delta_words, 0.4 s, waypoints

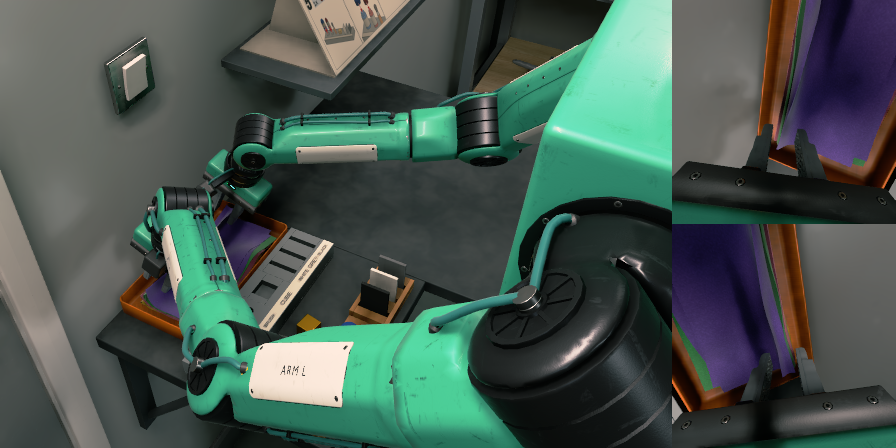R -188 894 961, -34 92 19, -81 -39 44, 29. L -279 893 793, -34 92 19, 81 39 -45, 27. Base. Camera 947, 1 69 72, 100 -2 0

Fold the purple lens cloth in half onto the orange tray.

R right 5 up 21 near 3 tipaway 0 close 1 L right 7 up 21 near 4 tipaway 0 open 2 B500500500
